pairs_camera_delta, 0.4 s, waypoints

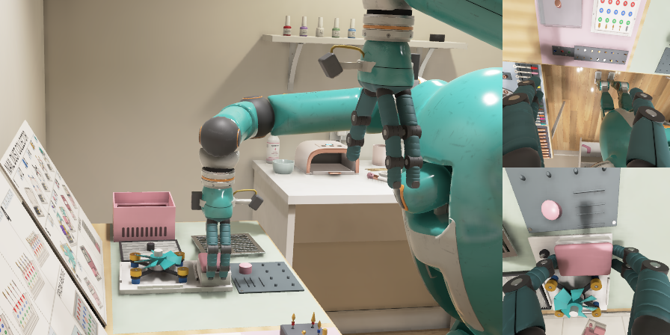R -68 173 1276, -6 97 23, 17 24 -96, 75, tips 0 -49 146, 12 43 147, -12 43 146. L 154 -7 851, -4 98 21, -25 -22 94, 126, tips 0 75 145, 12 -74 147, -12 -74 147. Base. Camera 481, 4 -98 -21

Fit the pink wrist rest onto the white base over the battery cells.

R: position x=+0 y=+0 z=+0 rotation rx=-0.1 ry=+0.0 rz=+0.0 grip=+15 thumb thumb_x=+0 thumb_y=-7 thumb_z=+0 index index_x=+0 index_y=+10 index_z=+0 middle middle_x=+0 middle_y=+10 middle_z=+0 | L: position x=+0 y=-1 z=+0 rotation rx=-0.2 ry=+0.0 rz=+0.0 | base forward=+0 left=+0 turn_left=+0.0
